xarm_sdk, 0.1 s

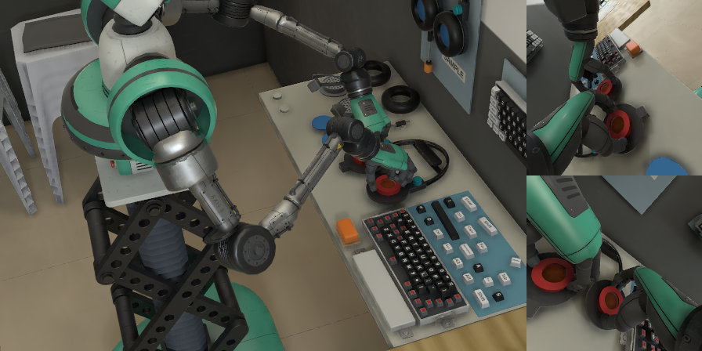R 491 -156 31, 0 0 -100, 100 -3 0, 51, tips 16 13 124, 24 79 125, 6 78 125, -10 42 56, -22 42 51. L 482 -40 31, 0 0 -100, -8 100 0, 50, tips 16 -14 124, 24 -79 125, 6 -79 125, -10 -43 56, -22 -42 51. Base. Camera -58 -1369 1249, 16 73 -66, 95 -29 -9
right.set_servo_cartesian([491.4, -155.8, 30.5, 180.0, -0.2, 88.3])
right.set_gripper_position(449)
right.move_thumb(15.8, 12.8, 124.5)
right.move_index(23.8, 78.6, 125.2)
right.move_middle(6.3, 78.3, 125.2)
right.move_ring(-10.0, 42.3, 56.0)
right.move_little(-22.0, 42.1, 50.7)
left.set_servo_cartesian([482.4, -40.1, 31.0, 179.7, -0.2, -175.2])
left.set_gripper_position(446)
left.move_thumb(15.6, -13.7, 124.3)
left.move_index(24.0, -79.5, 125.1)
left.move_middle(6.5, -78.8, 124.9)
left.move_ring(-10.0, -43.1, 55.7)
left.move_little(-21.8, -41.7, 50.8)
base.move(0.0, 0.0, 0.0)

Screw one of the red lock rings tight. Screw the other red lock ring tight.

right.set_servo_cartesian([491.8, -156.4, 30.2, 180.4, 0.0, 69.9])
right.set_gripper_position(315)
right.move_thumb(17.6, 36.0, 120.4)
right.move_index(22.6, 67.5, 123.6)
right.move_middle(6.0, 66.4, 122.5)
right.move_ring(-10.5, 41.8, 56.6)
right.move_little(-21.5, 41.8, 50.9)
left.set_servo_cartesian([482.5, -40.2, 30.1, 179.8, -0.4, -193.9])
left.set_gripper_position(315)
left.move_thumb(15.9, -35.7, 120.4)
left.move_index(22.8, -67.8, 123.6)
left.move_middle(6.4, -67.5, 122.3)
left.move_ring(-10.3, -42.6, 55.8)
left.move_little(-21.4, -41.7, 50.8)
base.move(0.2, -0.1, 0.0)
